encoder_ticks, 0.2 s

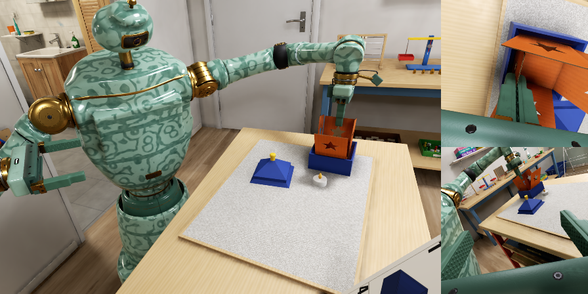R joints 29 53 11 126 -68 80 -57, 426 -199 225, 6 100 -7, 98 -7 -20, 110. L joints -24 99 52 86 -118 117 -2, 493 540 127, 6 -10 -99, 55 -83 12, 1. Torso joints 149. Base. Camera 1069 -153 533, -79 37 -49, 47 88 -8
2383,2651,2172,3485,1271,2963,1400,110,1778,3170,2637,3029,704,3383,2025,1,149,0,0,2048

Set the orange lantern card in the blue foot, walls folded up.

2386,2651,2170,3485,1270,2961,1402,110,1774,3172,2633,3025,703,3382,2021,0,149,0,0,2048
